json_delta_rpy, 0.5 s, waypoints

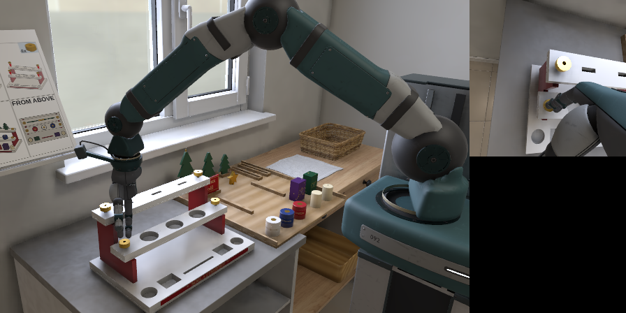R 349 -495 976, 37 47 -80, -49 -63 -60, 96, tips 15 -12 123, 24 101 126, 6 107 125. Base. Camera 763 197 1439, -70 -63 -35, -68 73 3

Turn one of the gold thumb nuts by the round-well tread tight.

{"arm": {"position": {"x": -45.3, "y": 4.2, "z": -2.1}, "rotation": {"roll": -0.1, "pitch": 0.2, "yaw": 64.3}, "thumb": {"thumb_x": 0.0, "thumb_y": -0.2, "thumb_z": 0.5}, "index": {"index_x": 0.2, "index_y": 3.7, "index_z": -1.0}, "middle": {"middle_x": 0.0, "middle_y": 0.1, "middle_z": -0.1}}, "base": {"forward": 0.2, "left": 0.0, "turn_left": 0.0}}
